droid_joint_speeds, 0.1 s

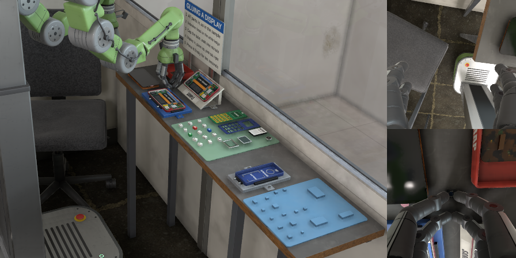R joints -30 17 20 68 132 131 163, 498 47 16, 1 0 -100, 100 -1 1, 6, tips 18 -11 147, 18 11 147, -18 7 147, -18 -7 147. L joints 23 -35 60 92 69 -158 142, 352 315 78, 0 0 -100, 12 -99 0, 126, tips 18 74 147, 18 -74 147, -18 -74 147, -18 74 147. Torso joints 735. Base. Camera -405 -1746 961, 43 76 -49, 88 -47 5

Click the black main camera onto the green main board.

[0.00, 0.00, 0.00, 0.00, 0.00, 0.00, 0.00, 1.00, 0.000, 0.051, -0.020, 0.000, -0.079, -0.030, 0.000, -0.073, -0.028, 0.000, 0.073, -0.028, 0.00, 0.00, 0.00, 0.00, 0.00, 0.00, 0.00, 0.00, 0.000, 0.000, 0.000, 0.000, 0.000, 0.000, 0.000, 0.000, 0.000, 0.000, 0.000, 0.000, 0.000, 0.000, 0.000, 0.00]
